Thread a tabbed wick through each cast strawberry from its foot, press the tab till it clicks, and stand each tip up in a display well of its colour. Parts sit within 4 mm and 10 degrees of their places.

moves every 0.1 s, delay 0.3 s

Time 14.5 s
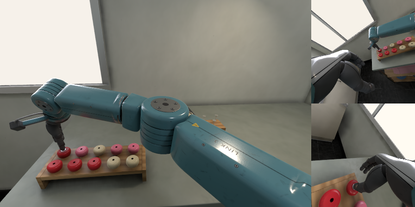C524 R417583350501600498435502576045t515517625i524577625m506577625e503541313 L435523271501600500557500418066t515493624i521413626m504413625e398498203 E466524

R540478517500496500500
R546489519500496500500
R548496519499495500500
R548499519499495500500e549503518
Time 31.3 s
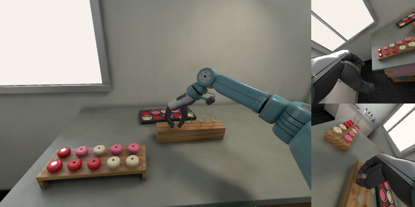C524 R520584380500600500401500516012t515533624i524560625m506561625e587549325 L436523271500600500557500418066t515493624i521413626m504413625e398499203 E466524

R500499500t500501500m500499500
R500493500t500501500i500499500m500499500
R500486500t500502500i500499500m500499500
R500477500
R500470500t499500500i500501500
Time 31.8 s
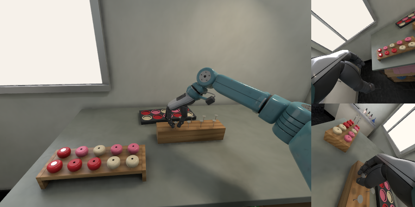C524 R520584380500600500401500516007t515535624i524557625m506558625e587549325 L436523271500600500557500418066t515493624i521413626m504413625e398499203 E466524

R500466500i500501500e493484503
R498465499t500499500
R489467494501497500500
R478473488500494500500
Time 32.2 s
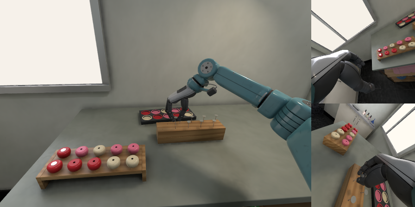C524 R520574380500600500401500516005t515537624i524557625m506557625e585546325 L436523271500600500557500418066t515493624i521413626m504413625e398499203 E466524

R466484481500492499500
R458494476500490499500
R455499474500488500500
R455501474500487501500e476498507
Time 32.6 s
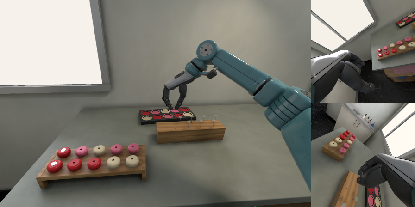C524 R515561377500600500401500511006t515536624i524558625m506557625e580540327 L435523271500600500557500418066t515493624i521413626m504413625e398499203 E466524

R455501474500486501500e474497506
R455500474500485500500e468496506
R454500475500484500500e463497505
R454500475500483500500e460497503
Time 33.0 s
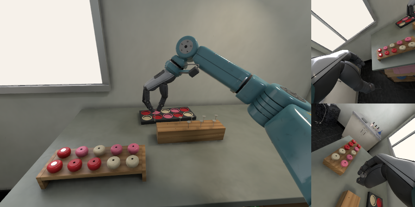C524 R496559366500600500400500494006t515536624i524558625m506557625e570540330 L435523271500600500557500418066t515493624i521413626m504413625e398499203 E466524

R455500474500483500500e458497501
R455500474500484500500e457497498
R455500474500485500500e455496495
R455500474500486501500e455495492
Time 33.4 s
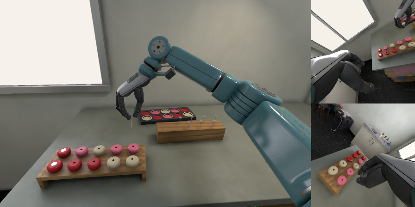C524 R476560355500600500404500471006t515536624i524558625m506557625e554538332 L435523271500600500557500418066t515493624i521413626m504413625e398499203 E466524

R455500474500487501500
R456502475500488500500
R460511478500490500500
R467520482500492500500
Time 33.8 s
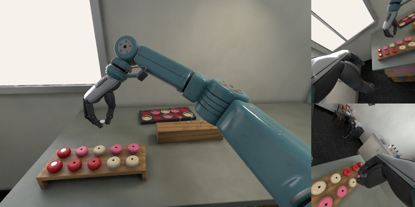C524 R457560343500600500414500449006t515536624i524558625m506557625e535536330 L435523271500600500557500418066t515493624i521413626m504413625e398499203 E466524

R481523489500495500500
R492521496
R498513500500499501500
hold
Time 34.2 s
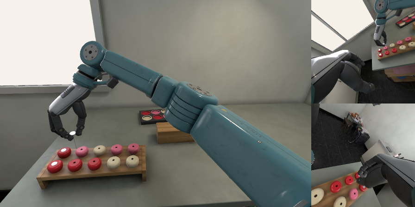C524 R440564334500600500423500436006t515536624i524558625m506557625e517537323 L435523271500600500557500418066t515493624i521413626m504413625e398499203 E466524

R501500500
hold
hold
hold
